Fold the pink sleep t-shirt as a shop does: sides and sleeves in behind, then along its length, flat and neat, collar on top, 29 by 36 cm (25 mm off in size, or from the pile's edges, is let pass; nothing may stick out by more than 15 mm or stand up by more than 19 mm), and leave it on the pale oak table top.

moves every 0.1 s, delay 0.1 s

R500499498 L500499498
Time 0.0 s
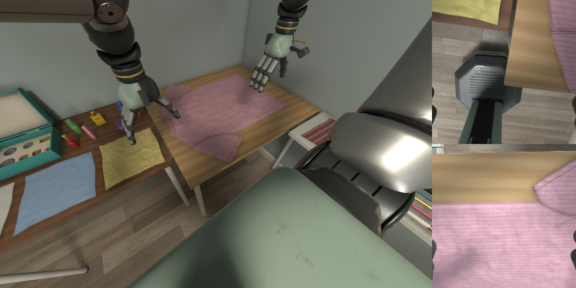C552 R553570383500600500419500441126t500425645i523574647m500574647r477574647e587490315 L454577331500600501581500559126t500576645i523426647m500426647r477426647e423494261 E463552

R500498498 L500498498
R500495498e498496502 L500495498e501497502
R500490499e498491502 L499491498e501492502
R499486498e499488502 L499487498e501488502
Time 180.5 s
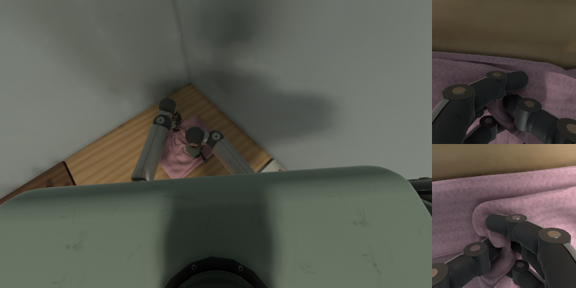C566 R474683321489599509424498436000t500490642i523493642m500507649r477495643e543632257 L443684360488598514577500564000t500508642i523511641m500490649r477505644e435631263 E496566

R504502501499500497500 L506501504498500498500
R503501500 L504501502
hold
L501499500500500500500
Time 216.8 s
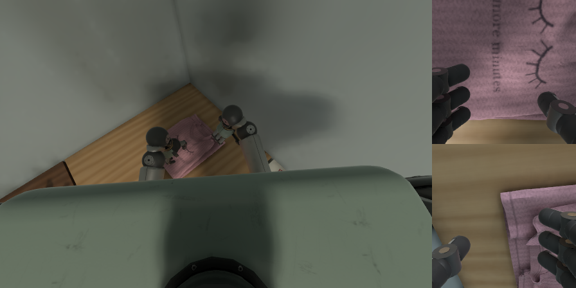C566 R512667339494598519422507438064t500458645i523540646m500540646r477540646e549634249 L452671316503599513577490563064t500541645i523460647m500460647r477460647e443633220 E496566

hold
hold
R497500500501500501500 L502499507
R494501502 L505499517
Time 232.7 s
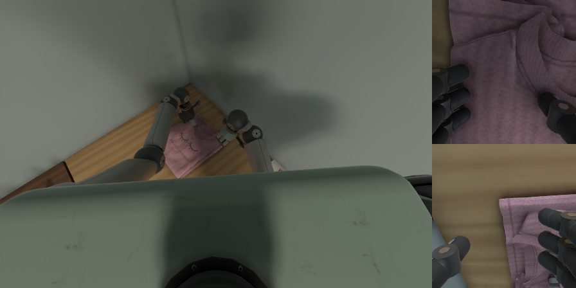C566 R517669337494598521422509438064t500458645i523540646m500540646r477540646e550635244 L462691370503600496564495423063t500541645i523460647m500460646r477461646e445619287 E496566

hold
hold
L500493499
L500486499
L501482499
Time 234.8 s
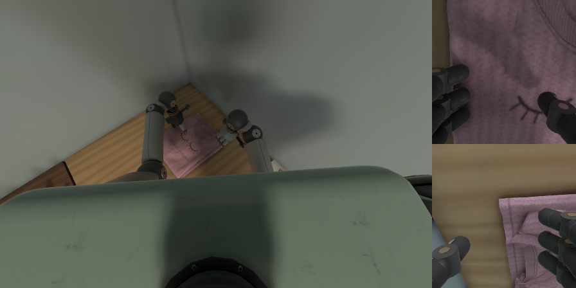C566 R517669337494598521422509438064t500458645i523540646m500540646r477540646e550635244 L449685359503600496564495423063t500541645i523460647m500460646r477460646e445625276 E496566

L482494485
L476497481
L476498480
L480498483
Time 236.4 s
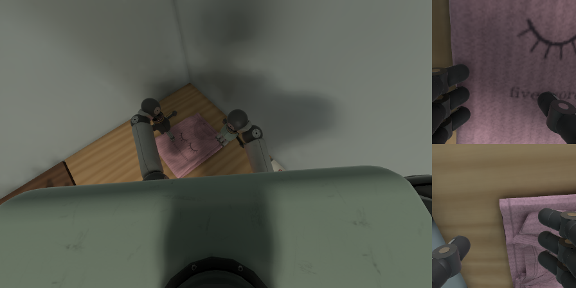C566 R517669337494598521422508438064t500458645i523540646m500540646r477540646e550635244 L432683346503600496564495423064t500541645i523460647m500459647r477460646e450629266 E496566

L477498479
L481498483
L486499488
L493505493
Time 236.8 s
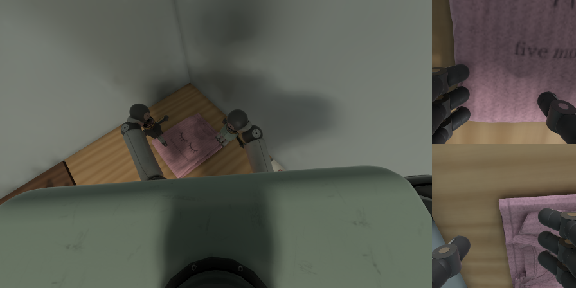C566 R517669337494598521422509438064t500458645i523540646m500540646r477540646e550635245 L424682339504600496564495423064t500541645i523460647m500459647r477460646e452630264 E496566

L498511497
L500517499
L500520499
L500514499
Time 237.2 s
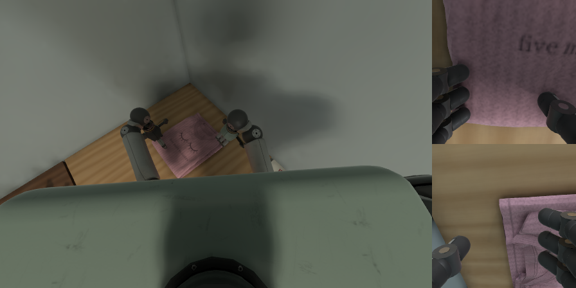C566 R517669337494598521422509438064t500458645i523540646m500540646r477540646e550635245 L423690338503600496564495423064t500541645i523460647m500459647r477460646e446631261 E496566

hold
hold
Lm500501499
hold
hold
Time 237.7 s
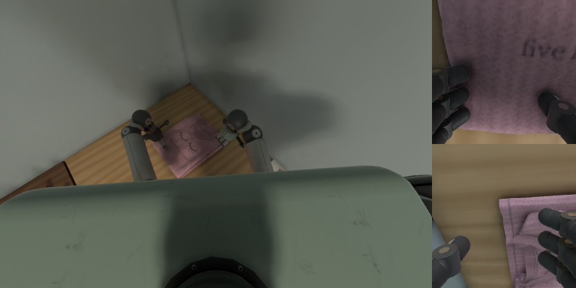C566 R517669337494598521422509438064t500458645i523540646m500540646r477540646e550635245 L422691338503600497564496423064t500541645i523460646m500460646r477460646e445632260 E496566

Lm500501500e499502494
Le498503490
Lr500500501e497502490
Li500499501m500501501
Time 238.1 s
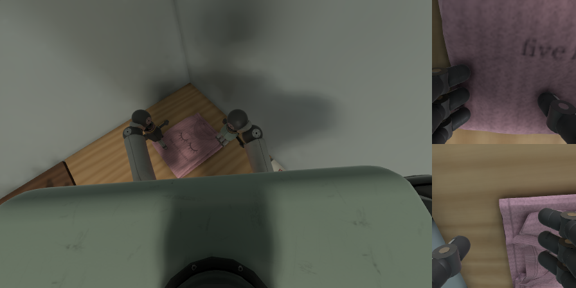C566 R517669337494598521422509438064t500458645i523540646m500540646r477540646e550635245 L422691338503600496564495423064t500541645i523461646m500460646r477460646e444633257 E496566

Le497502493
L501501499i500499501
Le496501493
Li500498500
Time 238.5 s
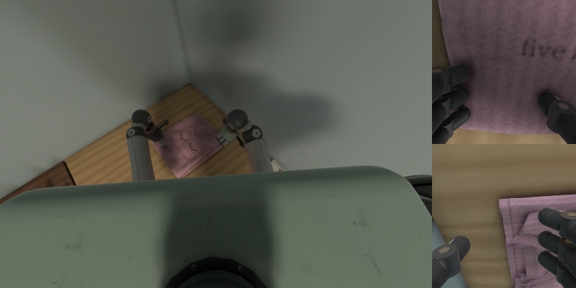C566 R517669337494598521422509438064t500458645i523540646m500540646r477540646e550635245 L422690339503600496564495423064t500541645i523461647m500460647r477460647e443633255 E496566

L501499498e496501496
L501490498r500499500e498501498
L502482498
L503477499
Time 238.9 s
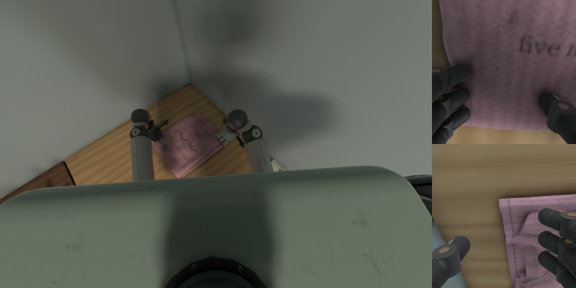C566 R517669337494598521422509438064t500458645i523540646m500540646r477540646e550635245 L423688338503600496564495423063t500541645i523459647m500460647r477460647e442634252 E496566

L506476498501500500500i500501500
L511477495502500501500m500499500
L518478492504500501500r500501500
L523481490505500502500
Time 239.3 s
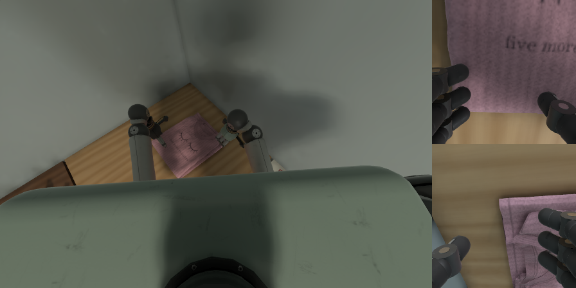C566 R517669337494598521422509438064t500458645i523540646m500540646r477540646e550635245 L426678337502600499564498423063t500541645i523460647m500460647r477459647e444634251 E496566

L526484489506500502500
L526488488505500501500
L525492488504500501500
L524494488504500501500
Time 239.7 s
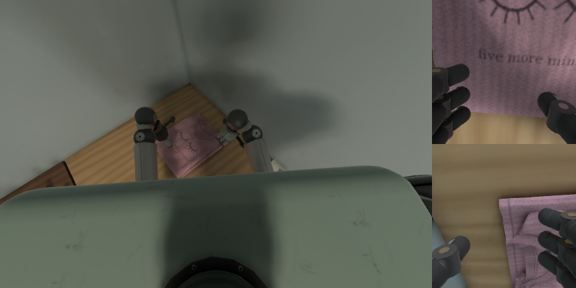C566 R517669337494598521422509438064t500458645i523540646m500540646r477540646e550635245 L437672332500600507564505423064t500541645i523460647m500460647r477460647e445635242 E496566

L522495489504500500500
L520497490503500500500
L517498491502500500500
L509499494
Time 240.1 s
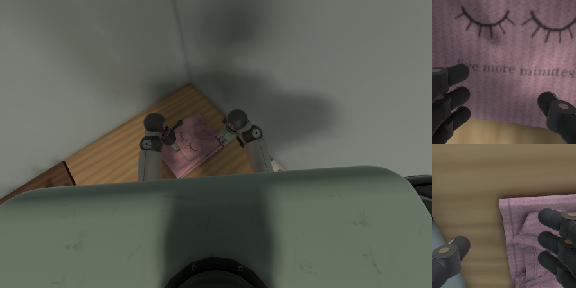C566 R517669337494598521422509438064t500458645i523540646m500540646r477540646e550635245 L446671328499599512563510423064t500541645i523460647m500460647r477460647e443635234 E496566

hold
hold
hold
L501499498
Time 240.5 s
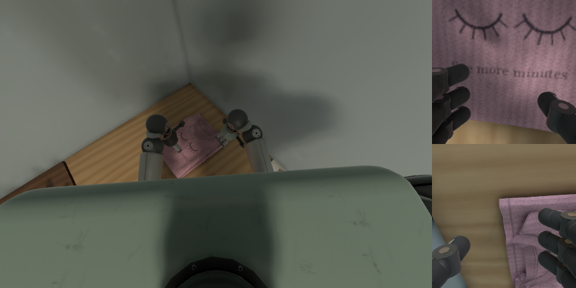C566 R517669337494598521422509438064t500458645i523540646m500540646r477540646e550635245 L448670327499599512563510423064t500541645i523460647m500460647r477460647e443635232 E496566

L505500492
L509501485
L511501479499500500500
L511501477
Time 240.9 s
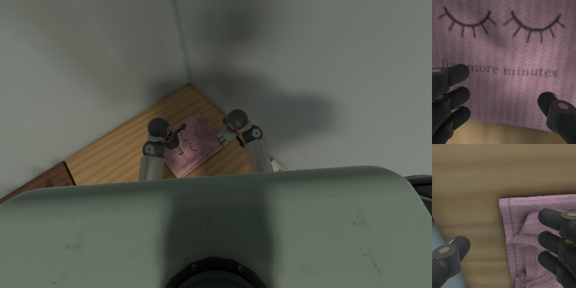C566 R517669337494598521422509438064t500458645i523540646m500540646r477540646e550635245 L451671322499599512564510423064t500541645i523460647m500460647r477460647e442634227 E496566

L512504476499500500500
L512505475499500500500
L512506472498500500500e494496479
L511506472498500500500e493495480
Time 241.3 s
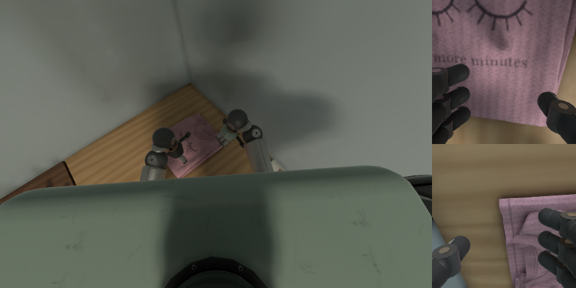C566 R517669337494598521422509438064t500458645i523540646m500540646r477540646e550635245 L456673311498599510564509423064t500541645i523460647m500460647r477460647e438633218 E496566

L510508472498500500500e491494480
L509509471498500500500e490493480
L508510468497500500500e490492479
L506510468496500500500e489492479
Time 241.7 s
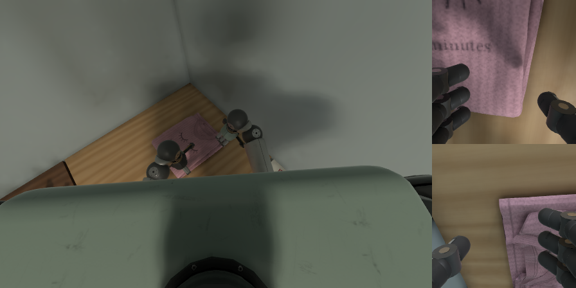C566 R517669338494598521422509438064t500458645i523540646m500540646r477540646e550635245 L460677298498600507563506423064t500541645i523460647m500460647r477460647e433630209 E496566

L504513471497499500500e489492482
L503515478498500500500
L502517487
L503519493499500500500
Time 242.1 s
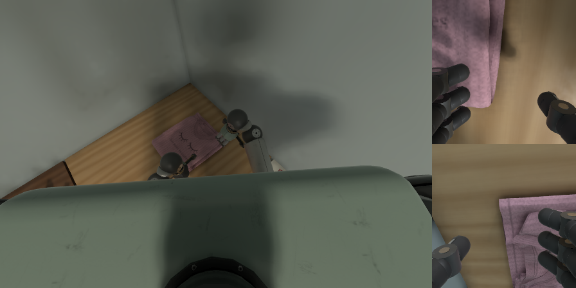C566 R517669338494598521422509438064t500458645i523540646m500540646r477540646e550635245 L461683289498600503564504423064t500541645i523460647m500460647r477460647e429627204 E496566

L502520498
L501518499
L501505499
L501491499
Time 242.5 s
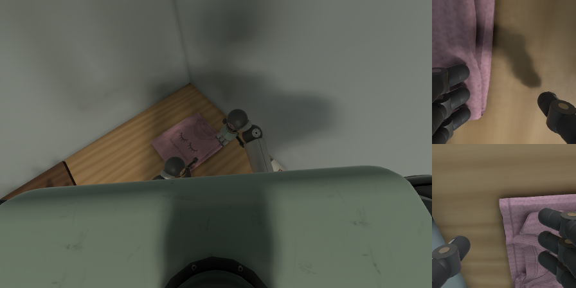C566 R517669338494598521422509438064t500458645i523540646m500540646r477540646e550635245 L461690288498600503564504423064t500541645i523460647m500460647r477460647e426627204 E496566

L500484499r500500499
L502483500
L511488508
L520494517
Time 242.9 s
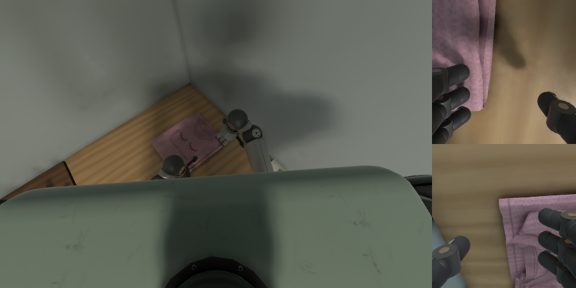C566 R517669338494598521422509438064t500458645i523540646m500540646r477540646e550635245 L463684290498600503564504423064t500541645i523460647m500460647r477460646e428628206 E496566

L525497521
L526498521
L522498518
L518499513
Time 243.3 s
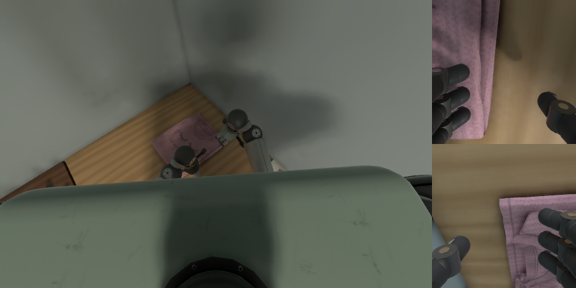C566 R517669338494598521422509438064t500458645i523540646m500540646r477540646e550635245 L473684297498600503564504423064t500541645i523460647m500460647r477460646e431632215 E496566

L510504507
L504510502
L501517500
L500522499
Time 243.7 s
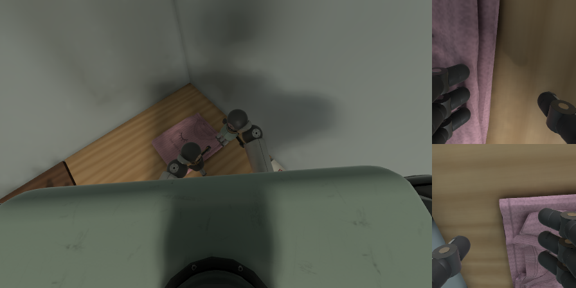C566 R517669338494598521422509438064t500458645i523540646m500540646r477540646e550635245 L476688301498600503564504423064t500541645i523460647m500460647r477460646e432633221 E496566

L500514499
L500504499
Lr500500501
hold
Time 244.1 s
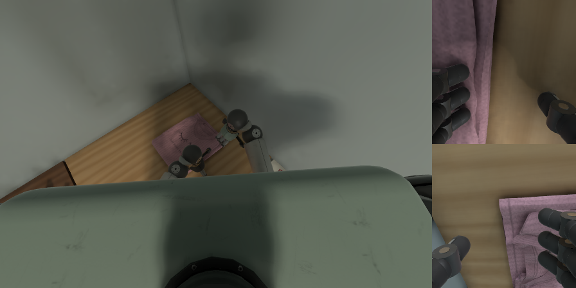C566 R517669338494598521422509438064t500458645i523540646m500540646r477540646e550635245 L476692301498600503564504423064t500541645i523460647m500460647r477460646e431633222 E496566

L500499499t500502500i500499500m500498500r500498501
L499491499t500505500i500494499m500494499r500494500
L499481499t500509500i500490499m500489499r500489500
L499477498t500511500i500487499m500489499r500487499
L498478498t500512500i500488500m500489500r500488500
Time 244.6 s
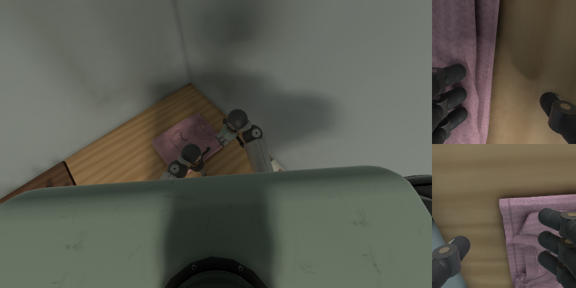C566 R517669338494598521422509438064t500458645i523540646m500540646r477540646e550635245 L476686301498600503564504423076t500547645i523453646m500453646r477453647e432633221 E496566

L495480499500498500500t500513500i500489501m500490501r500490500e507500496
L492483500501496500500t500513500i500490500m500489500r500490500e505499496
L487485500502493500500t500513500i500490500m500489500r500489500
L482486499502490500500t500513500i500490500m500490500r500489500
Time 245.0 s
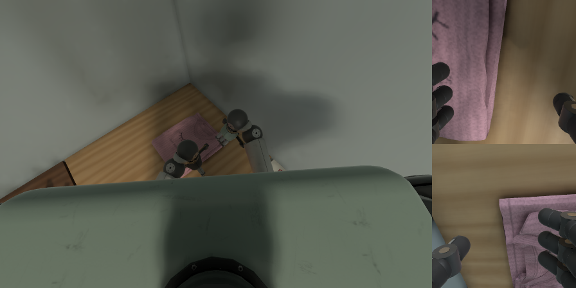C566 R517669338494598521422508438064t500458645i523540646m500540646r477540646e550635245 L473678301498600504567504426102t500560645i523440647m500440647r477440647e433633218 E496566

L478486500502488500500t500511500i500488500m500488500r500490500
L475487501503486500500t500510500i500494501m500494501r500493500
L474489501503485500500t500506500i500495500m500495500r500495500
L474490500503485499500m500498500
